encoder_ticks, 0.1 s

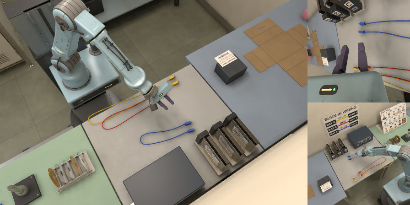R joints -33 22 -8 114 -69 -7 -71, 573 268 1039, 63 37 -68, 3 -89 -45, 24. Torso joints 497. Base. Camera 943 3 1981, -40 22 -89, 54 84 -3
1670,2293,1955,3342,1268,1972,1236,24,497,0,0,2048

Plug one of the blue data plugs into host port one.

1608,2339,1849,3329,1365,1862,1147,24,498,0,0,2048
